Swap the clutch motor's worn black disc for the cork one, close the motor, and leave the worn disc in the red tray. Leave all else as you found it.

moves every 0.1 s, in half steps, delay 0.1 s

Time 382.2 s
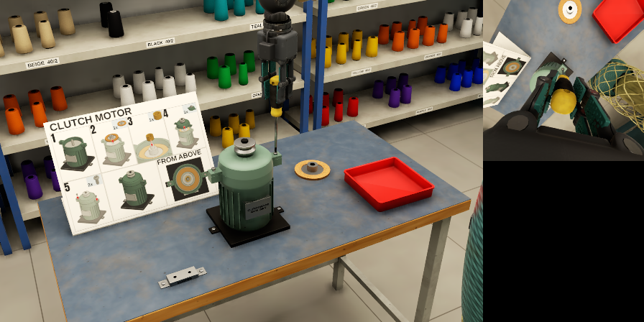C531 R518634548500600500576500435031e633551566

R501500503
R501500503
R500504500
R500510500500492500500
R497508501500456500500e501524516
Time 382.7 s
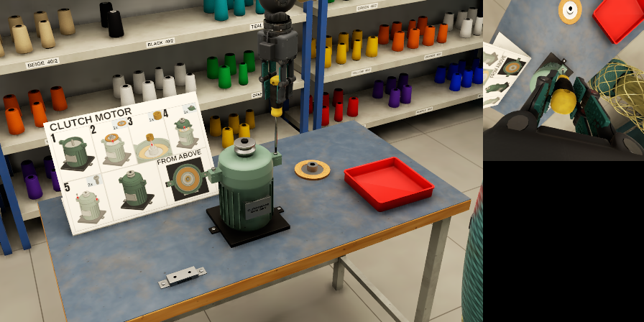C531 R518635549500600500577500436031e633552566

R495504502500416500500e498538523
R495504502500396500500
R493504501500392500500
R493504497500392500500
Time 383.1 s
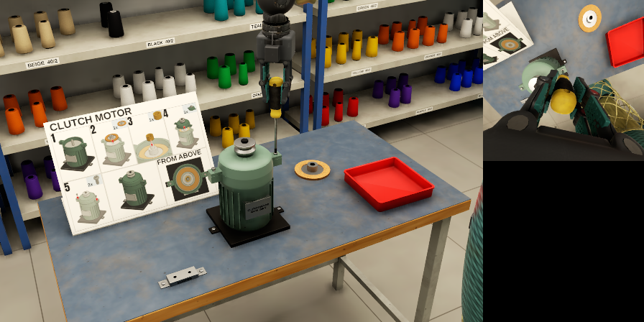C531 R517635549500600500600500492031e633559571

R493504497500394500500
R495504496498394499500e497540521
R495504496497392501500
R496504494497392501500
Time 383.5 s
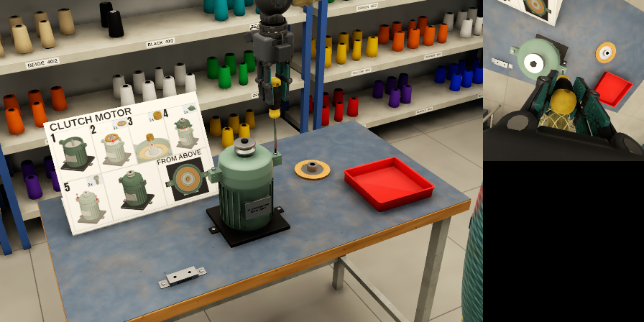C531 R516635549501600500568499573031e631566574

R497504492499392502500
R498504490499392502500
R500504491498392499500e498536514
R500504491498392499500e498538514
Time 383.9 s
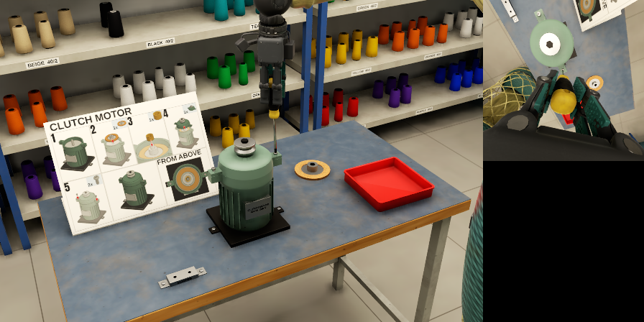C531 R515635547500600501505499600031e631572577

R501504492496392498500
R503504493496392500500
R505504494496392498500
R506504496498392499500
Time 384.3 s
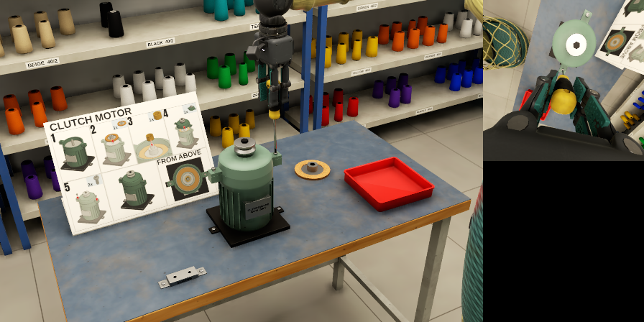C531 R516635546500600501432499573031e631578579

R506504496498394499500e501532512
R505504498498396499500
R505504498498396499500
R504504500498396499500
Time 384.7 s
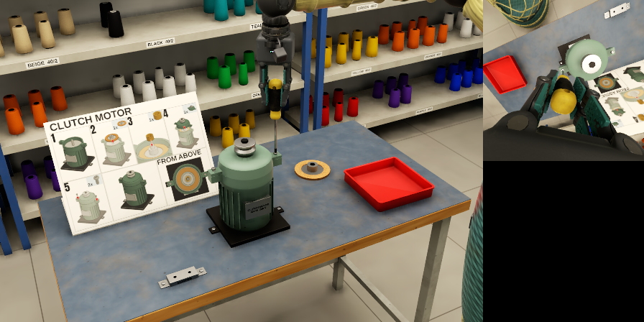C531 R517635546500600500400500494031e631583581

R504504500500396500500
R505504502500398500500e503528508
R505504504500398500500
R502504505498420499500
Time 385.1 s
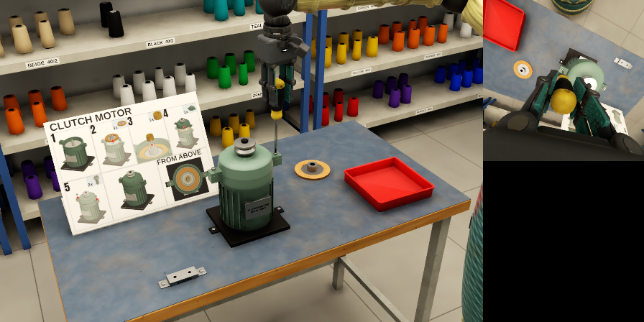C531 R518635546500600500426500433031e632588582

R499504502500460500500
hold
hold
hold
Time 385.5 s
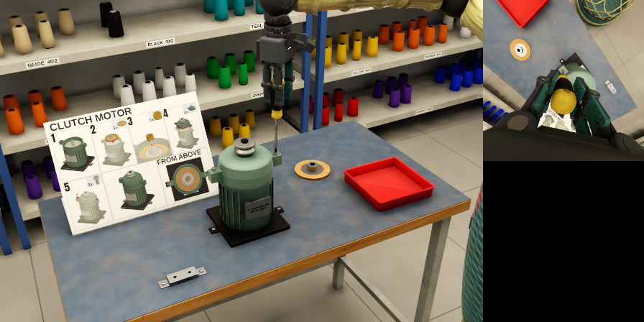C531 R518635546500600501446501416031e631588582

R500494500
R500484500499506502500
R499484497500542500500
R496492494500582500500e498482495
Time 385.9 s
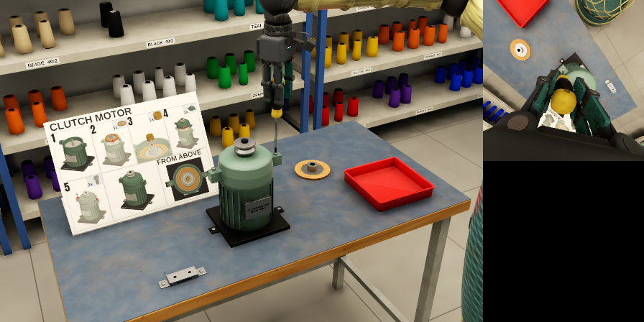C531 R518633547500600500442500419031e632587582

R494498493500598500500e498482495
R494500495500600500500e498482495
R495498498500602500500e501478494
R495500498500602500500
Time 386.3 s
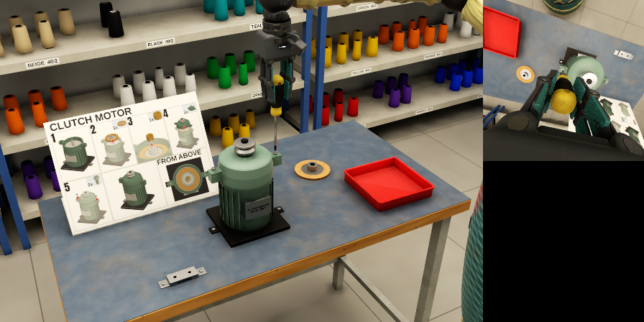C531 R517633546500600500402500478031e631583581

R495498498500602500500
R494498499500604500500e497478492
R495498502502606501500
R496498505502606501500
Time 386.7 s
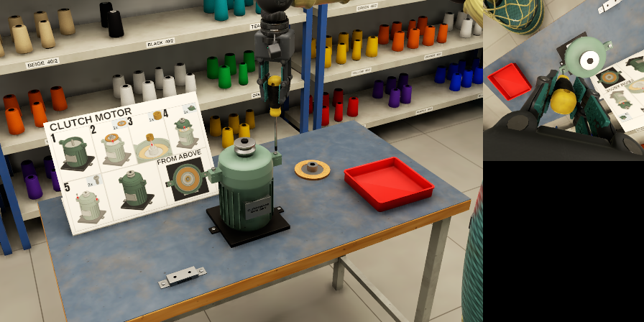C531 R516633546500600500415500553031e631577579

R496498505500606500500
R496498505500606500500e500478491
R498500505500606500500
R499500506500606500500
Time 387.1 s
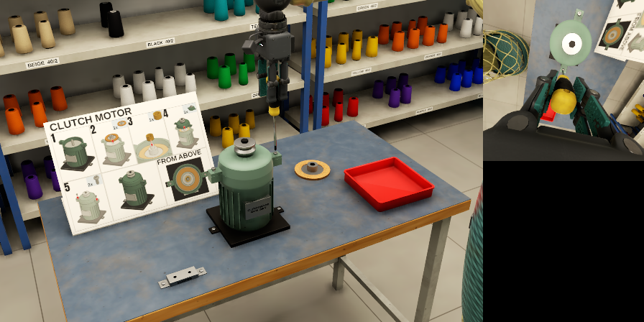C531 R515633547500600500479500598031e631572577

R502498505502606501500
R502498505502606501500e505474489
R503498503500608500500
R504498506500608500500
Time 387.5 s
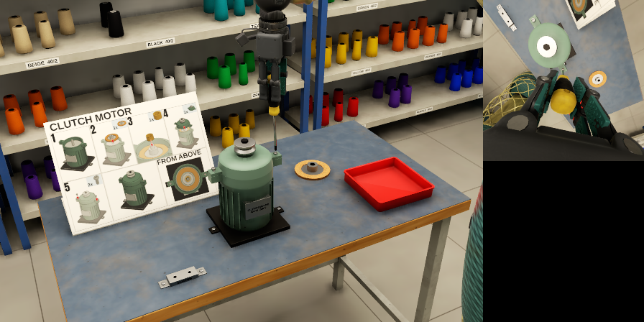C531 R515633548500600500555500583031e632565574

R505498504500606500500
R506498501500606500500e507470485
R506498501500606500500
R508498501500606500500
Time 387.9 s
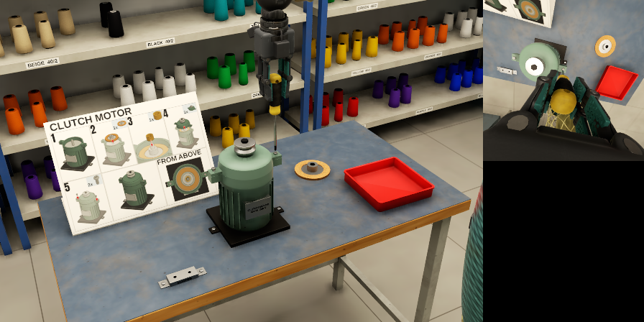C531 R517633549500600499598500518031e633558571

R507498499502606501500
R506498496501606498500e499462478
R503500497501584498500
R500506500500540500500
